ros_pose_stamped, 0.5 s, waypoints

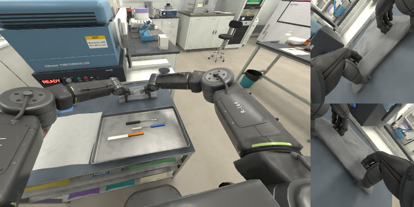R 680 -70 15, 0 0 -100, 98 21 0, 47, tips 13 11 104, 18 70 105, 4 70 105, -10 69 102, -23 71 92. L 681 70 15, 0 0 -100, -98 21 0, 47, tips 13 -11 105, 18 -71 105, 3 -71 105, -11 -69 102, -23 -70 92. Base. Camera 134 -15 508, 68 -13 -72, -19 -98 0
right_pose: {position: {x: 0.6800, y: -0.0705, z: 0.0147}, orientation: {x: 0.630, y: 0.777, z: 0.000, w: 0.003}}
right_gripper: {position: 0.0472}
right_thumb: {thumb_x: 0.0125, thumb_y: 0.0105, thumb_z: 0.1044}
right_index: {index_x: 0.0177, index_y: 0.0703, index_z: 0.1054}
right_middle: {middle_x: 0.0035, middle_y: 0.0703, middle_z: 0.1053}
right_ring: {ring_x: -0.0103, ring_y: 0.0688, ring_z: 0.1023}
right_little: {little_x: -0.0230, little_y: 0.0709, little_z: 0.0917}
left_pose: {position: {x: 0.6805, y: 0.0696, z: 0.0150}, orientation: {x: -0.628, y: 0.778, z: -0.001, w: 0.001}}
left_gripper: {position: 0.0470}
left_thumb: {thumb_x: 0.0125, thumb_y: -0.0110, thumb_z: 0.1046}
left_index: {index_x: 0.0176, index_y: -0.0706, index_z: 0.1053}
left_middle: {middle_x: 0.0035, middle_y: -0.0706, middle_z: 0.1052}
left_ring: {ring_x: -0.0106, ring_y: -0.0685, ring_z: 0.1025}
left_little: {little_x: -0.0229, little_y: -0.0705, little_z: 0.0922}
base: {forward: 0.0000, left: 0.0000, turn_left: 0.000}

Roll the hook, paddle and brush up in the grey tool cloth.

right_pose: {position: {x: 0.6799, y: -0.0705, z: 0.0147}, orientation: {x: 0.630, y: 0.777, z: 0.000, w: 0.003}}
right_gripper: {position: 0.0264}
right_thumb: {thumb_x: 0.0126, thumb_y: 0.0194, thumb_z: 0.1044}
right_index: {index_x: 0.0177, index_y: 0.0652, index_z: 0.1054}
right_middle: {middle_x: 0.0036, middle_y: 0.0660, middle_z: 0.1053}
right_ring: {ring_x: -0.0105, ring_y: 0.0635, ring_z: 0.1023}
right_little: {little_x: -0.0229, little_y: 0.0652, little_z: 0.0917}
left_gripper: {position: 0.0267}
left_thumb: {thumb_x: 0.0126, thumb_y: -0.0199, thumb_z: 0.1037}
left_index: {index_x: 0.0176, index_y: -0.0645, index_z: 0.1053}
left_middle: {middle_x: 0.0035, middle_y: -0.0667, middle_z: 0.1052}
left_ring: {ring_x: -0.0105, ring_y: -0.0638, ring_z: 0.1025}
left_little: {little_x: -0.0228, little_y: -0.0654, little_z: 0.0921}
